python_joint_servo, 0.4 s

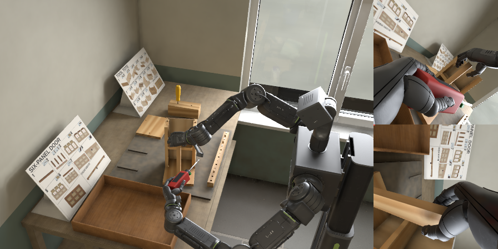R joints 122 -1 -125 75 77 -74 41, 629 -37 1068, 18 -69 -70, 95 32 -7, 34, tips 13 16 105, 18 63 106, 4 62 105, -10 61 102, -22 62 92. L joints 44 43 -40 79 142 -51 7, 575 136 1011, -30 -95 1, -95 30 -1, 33, tips 23 -16 104, 15 -64 105, 2 -60 105, -10 -56 102, -23 -59 92. Torso joints 682. Base. Camera 237 1231 2134, 22 -78 -58, -96 -28 2
right.servo_j([2.133, -0.016, -2.183, 1.318, 1.341, -1.295, 0.709])
right.gripper.move(0.034)
right.move_thumb(0.013, 0.016, 0.105)
right.move_index(0.018, 0.063, 0.106)
right.move_middle(0.004, 0.062, 0.105)
right.move_ring(-0.010, 0.061, 0.102)
right.move_little(-0.022, 0.062, 0.092)
left.servo_j([0.761, 0.754, -0.704, 1.381, 2.478, -0.890, 0.120])
left.gripper.move(0.033)
left.move_thumb(0.023, -0.016, 0.104)
left.move_index(0.015, -0.064, 0.105)
left.move_middle(0.002, -0.060, 0.105)
left.move_ring(-0.010, -0.056, 0.102)
left.move_little(-0.023, -0.059, 0.092)
torso.move(0.682)
base.move(0.000, 0.000, 0.000)

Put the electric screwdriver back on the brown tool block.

right.servo_j([2.135, -0.022, -2.178, 1.314, 1.345, -1.301, 0.708])
right.gripper.move(0.037)
right.move_thumb(0.012, 0.015, 0.105)
right.move_index(0.018, 0.065, 0.106)
right.move_middle(0.004, 0.064, 0.105)
right.move_ring(-0.011, 0.064, 0.102)
right.move_little(-0.023, 0.065, 0.092)
left.servo_j([0.761, 0.755, -0.704, 1.383, 2.479, -0.889, 0.121])
left.gripper.move(0.018)
left.move_thumb(0.021, -0.060, 0.083)
left.move_index(0.017, -0.039, 0.098)
left.move_middle(0.003, -0.045, 0.099)
left.move_ring(-0.008, -0.049, 0.100)
